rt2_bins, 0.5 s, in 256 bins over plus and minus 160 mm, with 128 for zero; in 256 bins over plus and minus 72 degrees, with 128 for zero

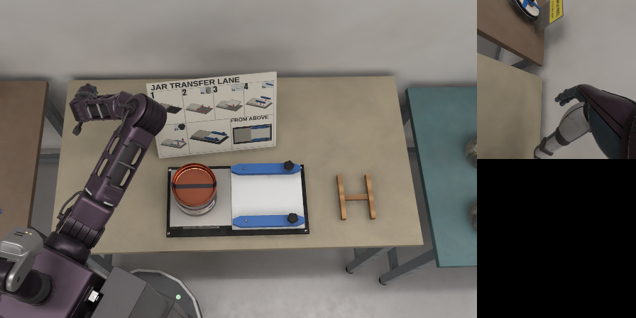R 327 -549 226, -19 -41 -89, 95 -31 -6, 78, tips 13 -6 105, 20 84 105, 6 85 105, -8 34 55, -18 33 50. Base. Camera -371 -57 1608, 14 -35 -93, -90 -43 3

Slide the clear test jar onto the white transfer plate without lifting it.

0 129 127 127 128 128 128 8 128 128 128 128 128 128 128 128 128 128 128 128 128 128 128 125 144 123
